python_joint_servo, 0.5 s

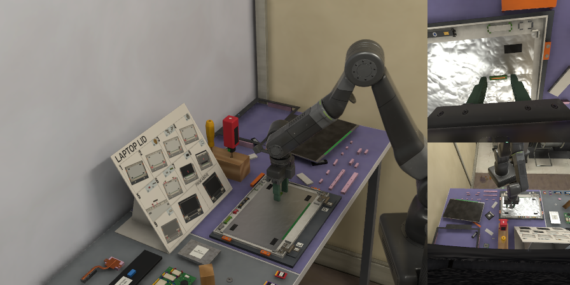R joints -78 38 93 0 48 19, 219 442 26, 0 0 -100, 86 -51 0, 45. Torso joints 428. Base. Camera -1283 527 1142, 85 7 -52, 4 -100 -7
arm.servo_j([-1.363, 0.671, 1.625, -0.001, 0.846, 0.324])
arm.gripper.move(0.045)
torso.move(0.428)
base.move(0.000, 0.000, 0.000)

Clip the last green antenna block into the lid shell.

arm.servo_j([-1.363, 0.673, 1.624, -0.002, 0.848, 0.316])
arm.gripper.move(0.035)
